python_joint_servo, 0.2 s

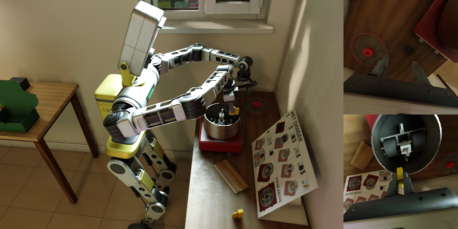R joints 108 -8 -101 70 -83 79 -109, 473 116 238, 26 3 -97, -11 99 0, 13. L joints 83 53 -82 78 -95 92 -39, 516 343 153, 1 0 -100, -90 -44 -1, 62. Torso joints 422. Base. Camera 448 -844 1012, -21 73 -65, 97 23 -6
right.servo_j([1.883, -0.135, -1.757, 1.228, -1.448, 1.381, -1.904])
right.gripper.move(0.013)
left.servo_j([1.448, 0.918, -1.423, 1.361, -1.659, 1.598, -0.680])
left.gripper.move(0.062)
torso.move(0.422)
base.move(0.000, 0.000, 0.000)

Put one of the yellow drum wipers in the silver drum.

right.servo_j([1.837, -0.225, -1.777, 1.122, -1.470, 1.355, -1.904])
right.gripper.move(0.000)
